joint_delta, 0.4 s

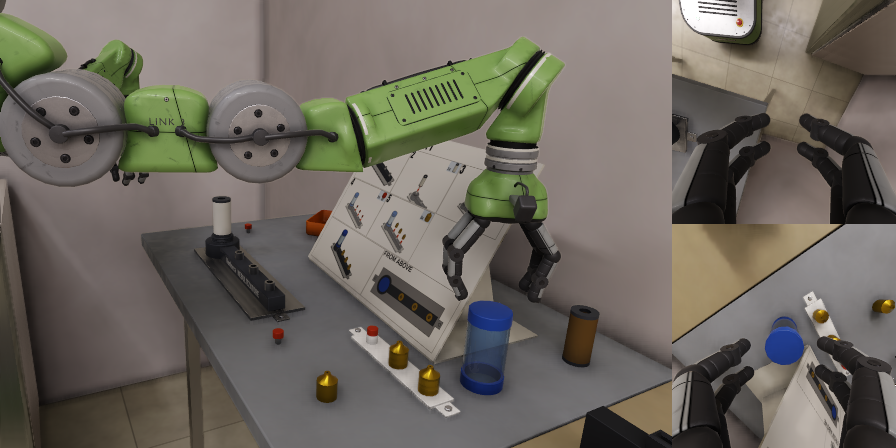R joints 27 40 37 30 51 -137 -113, 601 -462 144, 0 -1 -100, -74 68 0, 74, tips 18 -45 146, 18 45 147, -18 45 147, -18 -45 147. L joints 30 4 62 52 106 164 -11, 484 431 129, 0 0 -100, -6 100 0, 32, tips 19 24 147, 18 -24 146, -18 -24 146, -18 24 146. Torso joints 737. Base. Camera 19 -802 418, 64 71 -30, 75 -66 4

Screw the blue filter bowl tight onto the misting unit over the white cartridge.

R498493467517471542474489t500505500i500495500m500495500r500505500 L500500500500500500500501i500500500m500499500r500501500 B500500500
